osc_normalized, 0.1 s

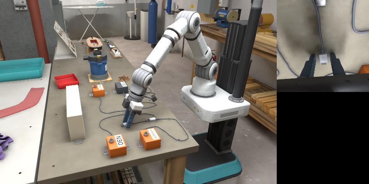R 646 264 837, 34 2 -94, -4 100 1, 32. Base. Camera 859 1077 1414, -28 -85 -45, -95 32 0

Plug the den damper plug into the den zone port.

[0.000, 0.000, 0.000, 0.000, 0.000, 0.000, 0.41, 0.000, 0.000, 0.000]
